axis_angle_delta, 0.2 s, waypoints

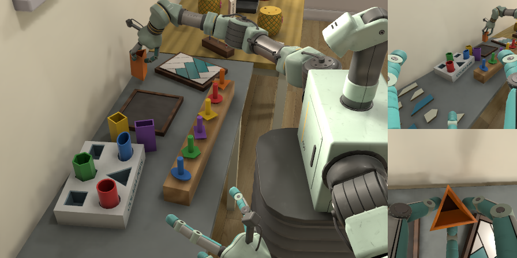R 614 -675 122, 46 -24 -86, -64 -76 -13, 37, tips 0 -27 146, 22 13 146, -24 13 146. L 344 260 302, 63 -77 -15, -69 -63 35, 142, tips 0 82 147, 71 -41 147, -71 -41 147. Base. Camera 332 760 943, 4 -77 -64, -100 -4 -2

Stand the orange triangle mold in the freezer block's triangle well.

right position: -0.1 2.2 5.1; rotation: 0.07 1.00 -0.05 0.6; gripper: 2.2; thumb: 0.0 1.2 -0.5; index: -1.5 -0.9 -0.7; middle: 1.6 -0.9 -0.7
left position: 0.0 0.0 0.0; rotation: -0.52 -0.85 -0.02 0.1
base: 0.0 0.0 0.0
